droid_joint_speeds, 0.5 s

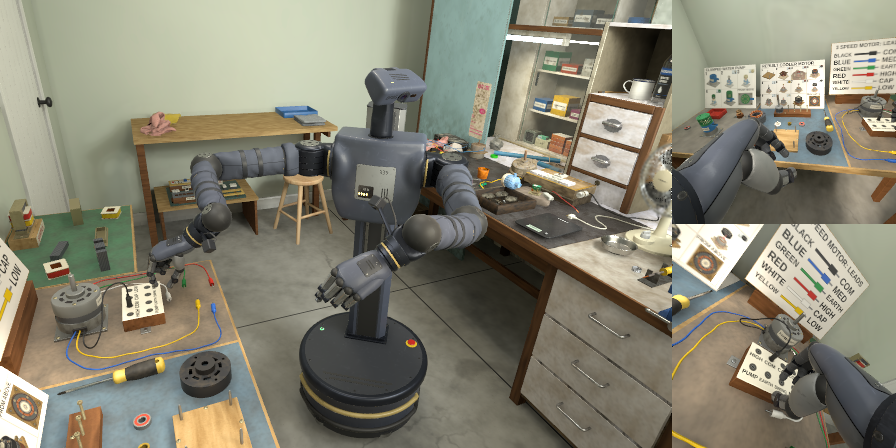R joints 88 61 -92 95 39 -94 96, 588 -474 82, 7 -22 -97, 46 -86 22, 8, tips 15 31 124, 15 64 125, 7 44 74, -10 40 66, -22 40 59. L joints 84 9 -52 44 90 -62 3, 724 -24 217, -14 -56 -82, -86 48 -18, 8, tips 15 -30 125, 15 -62 125, 6 -44 74, -10 -40 66, -21 -39 60. Torso joints 581. Base. Camera 1433 116 722, -89 -16 -43, -20 98 4

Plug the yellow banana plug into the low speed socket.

[-0.07, -0.39, 0.02, -0.27, 0.10, -0.46, -0.42, 0.91, 0.000, 0.000, 0.000, 0.000, 0.000, 0.000, 0.000, 0.000, 0.000, 0.000, 0.000, 0.000, 0.002, -0.002, 0.000, -0.05, 0.01, -0.01, 0.04, -0.01, 0.03, 0.00, 0.92, 0.000, 0.000, 0.000, 0.000, 0.000, 0.000, 0.000, 0.000, 0.000, 0.000, 0.000, 0.000, 0.000, 0.000, 0.000, 0.023, 0.000, 0.000, 0.000]
